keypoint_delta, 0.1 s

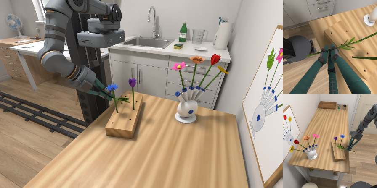R -154 387 611, 56 75 34, 83 -54 -18, 10. Base. Camera 464, 0 52 85, 100 0 0

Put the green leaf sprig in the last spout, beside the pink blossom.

R493484522502497502495502504
